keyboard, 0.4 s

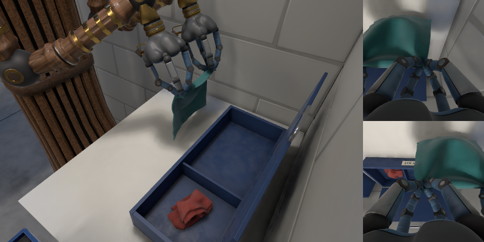R 1 421 603, 38 88 -28, 92 -33 22, 8, tips 0 -13 179, 14 0 178, 0 14 179, -14 0 178. L 111 421 757, 38 88 -27, -11 33 94, 6, tips 0 13 179, 16 0 178, 0 -13 178, -14 -1 180. Base. Camera 667, 1 68 73, 100 -1 0

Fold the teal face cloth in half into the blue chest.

R> d31 r52 s58 k2 e1 l3 x8 L> d35 r52 s60 k2 e1 l3 x6
